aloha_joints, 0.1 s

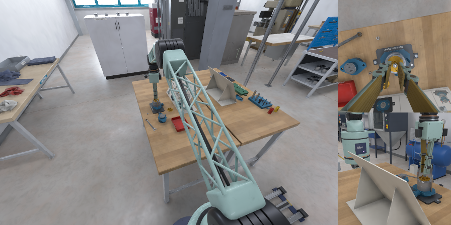R joints 3 67 50 1 64 104, 1079 -47 153, -2 1 -100, 95 -30 -2, 20. Torso joints 281. Camera 59 182 858, 70 -25 -66, -34 -94 0
[0.047, 1.167, 0.872, 0.009, 1.119, 1.824, 0.12, 0.281]

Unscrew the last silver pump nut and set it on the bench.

[0.045, 1.159, 0.892, 0.000, 1.091, 1.830, 0.12, 0.281]
